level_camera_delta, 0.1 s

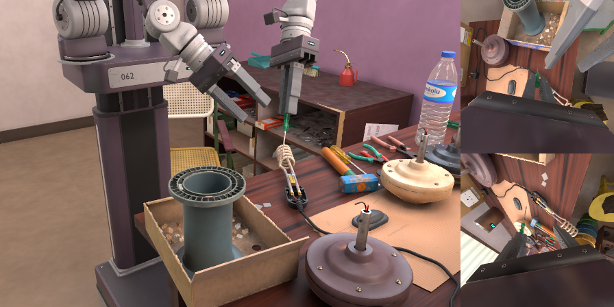R 50 263 844, 72 69 -6, -52 60 61, 78. L 125 257 821, -11 89 -45, -47 35 81, 12. Camera 1313, 0 40 92, 100 -1 0

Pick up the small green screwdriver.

R512532539495471500501 L507509484513485499488
